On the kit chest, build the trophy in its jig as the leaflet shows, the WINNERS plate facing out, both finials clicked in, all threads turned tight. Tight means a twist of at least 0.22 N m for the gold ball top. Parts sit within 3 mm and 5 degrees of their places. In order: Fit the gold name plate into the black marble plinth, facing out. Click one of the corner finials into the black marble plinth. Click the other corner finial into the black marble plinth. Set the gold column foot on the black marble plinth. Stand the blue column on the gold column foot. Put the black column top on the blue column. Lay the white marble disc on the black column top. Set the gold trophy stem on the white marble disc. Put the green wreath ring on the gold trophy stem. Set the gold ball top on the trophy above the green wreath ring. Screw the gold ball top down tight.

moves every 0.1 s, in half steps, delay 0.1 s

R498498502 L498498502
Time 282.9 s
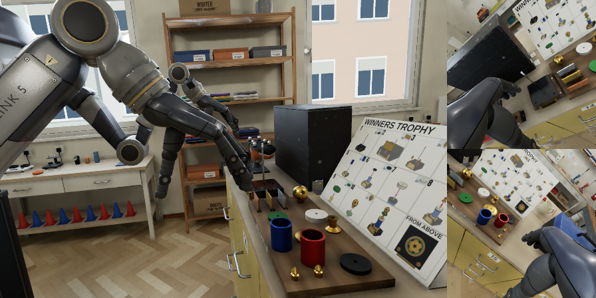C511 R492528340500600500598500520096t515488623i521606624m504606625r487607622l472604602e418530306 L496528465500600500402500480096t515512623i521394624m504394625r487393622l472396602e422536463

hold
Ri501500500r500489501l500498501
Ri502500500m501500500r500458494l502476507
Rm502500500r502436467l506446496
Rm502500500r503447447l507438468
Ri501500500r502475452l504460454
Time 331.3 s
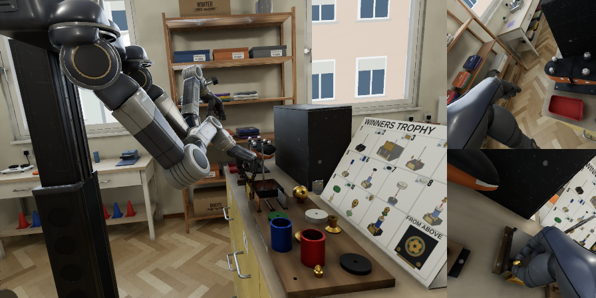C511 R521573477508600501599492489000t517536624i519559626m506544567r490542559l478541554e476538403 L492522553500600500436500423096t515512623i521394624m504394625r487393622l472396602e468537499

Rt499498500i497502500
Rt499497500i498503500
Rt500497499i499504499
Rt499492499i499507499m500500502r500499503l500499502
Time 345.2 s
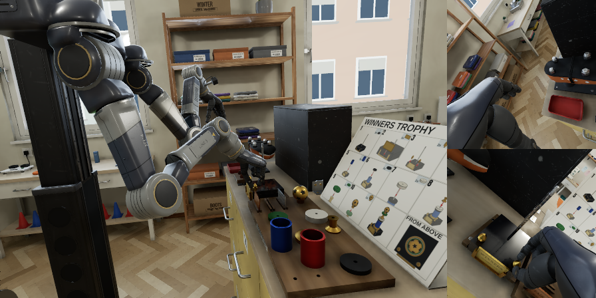C511 R524572456504600507597494523005t515534624i516563625m507545563r490543556l478542551e461547380 L492522553500600500436500423096t515512623i521394624m504394625r487393622l472396602e468537499

Rt500493500m500499507r500498507l500498506
Rm499500506r500500505
Rm499500503r500500503
R496492498m500500502r500500502l500500502
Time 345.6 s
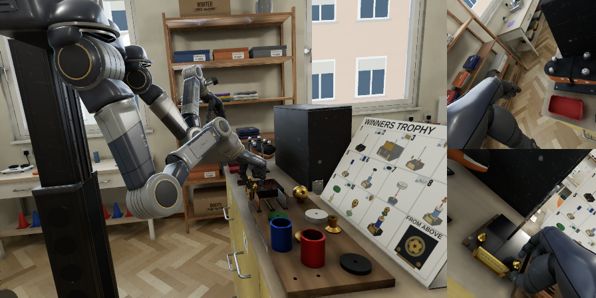C511 R524572456504600507597495523015t515526624i515568625m506544569r490541562l478540556e461547380 L492523553500600500436499424096t515512623i521394624m504394625r487393622l472396602e468537499

R498476498m500500502r500500502
R500464492502496500500t500491500i500508500l500500502
R505462478502488500500t500483500i500517500m500500502r500500502
R512472461502480502500t500476500i500524500m500500502l501500501
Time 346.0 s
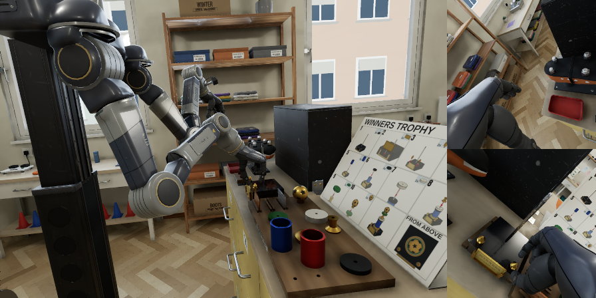C511 R524566455503600508596495526020t515522624i515571625m506544571r490541564l478540558e462547379 L492523553500600500436499423096t515512623i521394624m504394625r487393622l472396602e468537499

R518486443504470504500t500480500i500520500m500500503l501500501
R520494439506468504500r500499501e476502466
R517496449506474502500e486500473
R512498461504478500500e493498480
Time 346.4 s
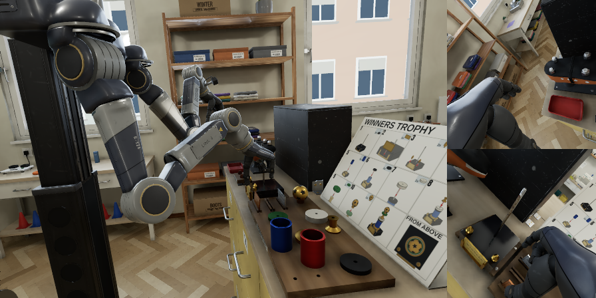C511 R528564444499599511589496545054t515500624i515594625m506544574r490541566l479539559e457547373 L492522553500600500436499423096t515512623i521394624m504394625r487393622l472396602e468537499

R510500465502480502500
R510498465502482502500
R510498465502482502500
R510498465502482502500
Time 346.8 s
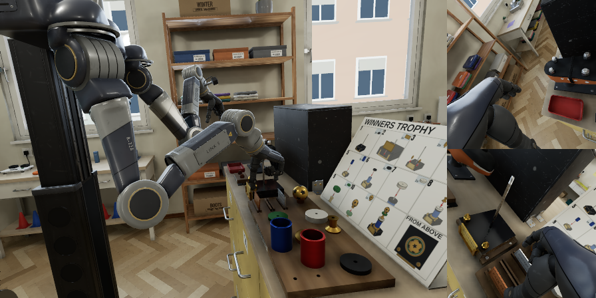C511 R531563435495599513580496560055t515499624i515595625m506544574r490540566l479539559e457546369 L492523553500600500436499424096t515512623i521394624m504394625r487393622l472396602e468537499

R510500465502482504500
R510500463502480504500
R512498465502480502500
R512498465502482502500
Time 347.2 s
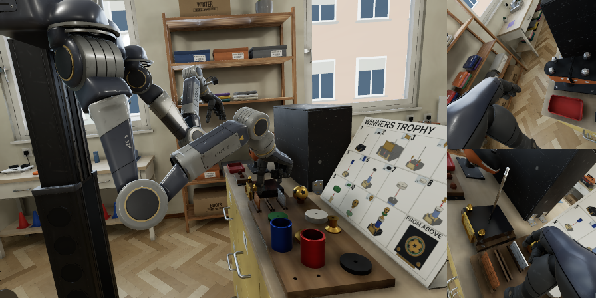C511 R533563428492599513572497570055t515499624i515595625m506544574r490540566l479539559e460544365 L492522553500600500436500424096t515512623i521394624m504394625r487393622l472396602e468537499

R510498465502482504500
R510498465502482504500
R510498465500482502500
R510498465500480502500
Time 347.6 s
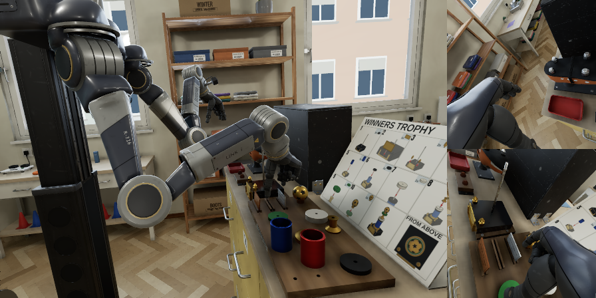C511 R536563421487598513561497579055t515499624i515595625m506544574r490540566l479539559e464541361 L492522553500600500436500424096t515512623i521394624m504394625r487393622l472396602e468537499

R510498467502480504500
R513500459502478504500
R519500445502470506500
R524498435500464506500
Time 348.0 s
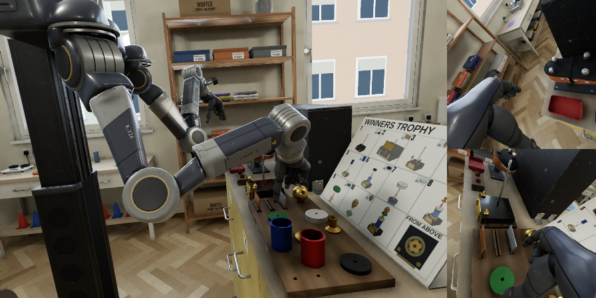C511 R539563412482598511547498588055t515499624i515595625m506544574r490540566l479539559e471536356 L492522553500600500436500424096t515512623i521394624m504394625r487393622l472396602e468537499

R524496433500462506500
R522498431500462508500
R522498433500462508500
R520504439500466506500
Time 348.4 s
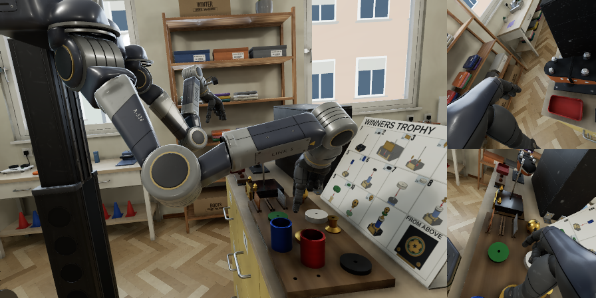C511 R545563394473596504516500599055t515499624i515595625m506544574r490540566l479539559e483524353 L492522553500600500436500424096t515512623i521394624m504394625r487393622l472396602e468537499

R517520449500472504500
R510534465500480502500
R503538482498490502500
R498532494498496500500
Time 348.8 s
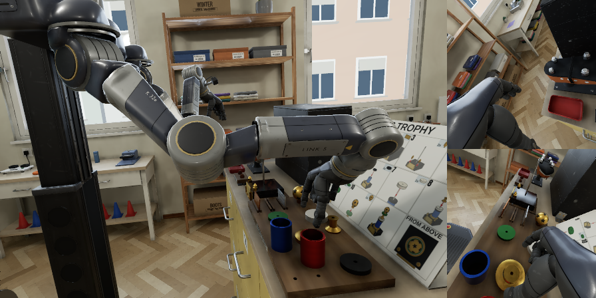C511 R548568386470596500501500600055t515499624i515595625m506544574r490540566l479539559e491517356 L492522553500600500436500423096t515512623i521394624m504394625r487393622l472396602e468537499

hold
hold
hold
hold
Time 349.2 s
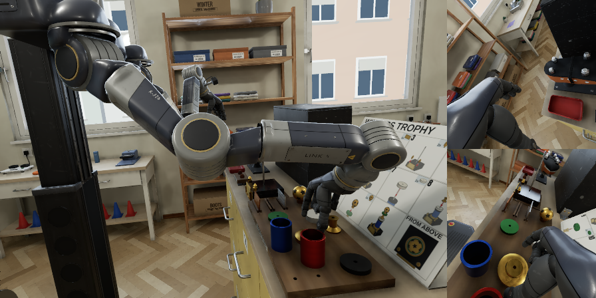C511 R548571386471596499500500600055t515499624i515595625m506544574r490540566l479539559e491518356 L492522553500600500436500423096t515512623i521394624m504394625r487393622l472396602e468537499

R498500500
hold
R498510502
R496522502
R496530502
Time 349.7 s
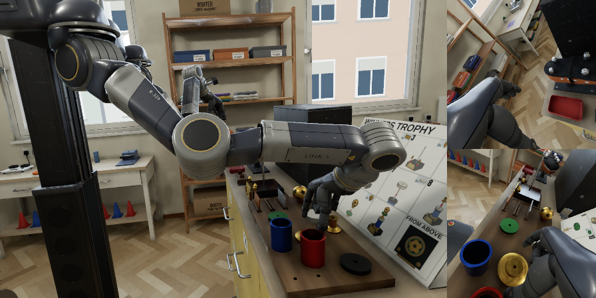C511 R548573386471596499500501600055t515499624i515595625m506544574r490540566l479539559e491518357 L492522553500600500436500424096t515512623i521394624m504394625r487393622l472396602e468537499

R496532500t500505500i500496500
R496524500t500506500i500494500
R498514500t500506500
Rt501506500i500494500
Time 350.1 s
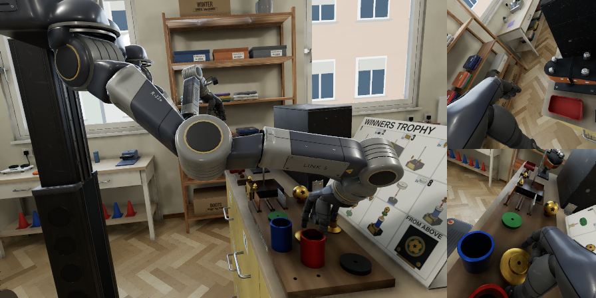C511 R548579386470596500500500600049t514504624i515590625m506544574r490540566l479539559e492518359 L492522553500600500436500423096t515512623i521394624m504394625r487393622l472396602e468537499

R498500500t500506500i500494500
Rt500506500i500494500
R496500500t500505500i500494500
Rt500503500i500497500
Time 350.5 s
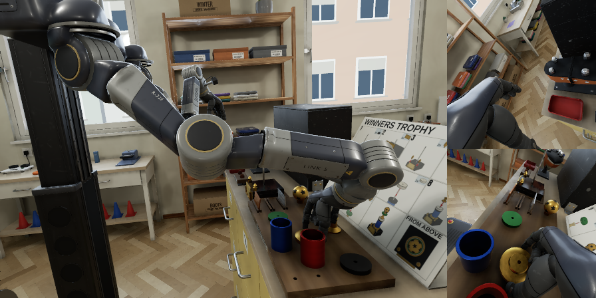C511 R548580386471596499500501600043t515508624i515586625m506544574r490540566l479539559e492518359 L492522553500600500436500423096t515512623i521394624m504394625r487393622l472396602e468537499

Rt500508500i500493500m500500498r500500498l500500499
Rt501512500i501488500m500500497r500500497l500500497
Rt501513500
R496498500t500513500i501487500m500500497r500500497
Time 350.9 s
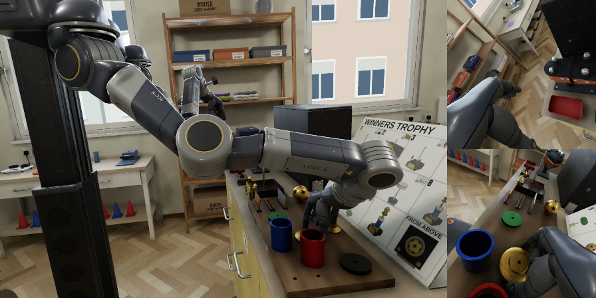C511 R548580386471596499500501600041t515509624i515585625m506544572r490540564l479540558e492518359 L492522553500600500436500424096t515512623i521394624m504394625r487393622l472396602e468537499

R496486500m500500497r500500497l501501498e500494492
R496468502m500500497l501501498e499492486
R495444516502502500500m500500497r500500497l501501498
R492428534502504500500t501513499m500500497l500500498
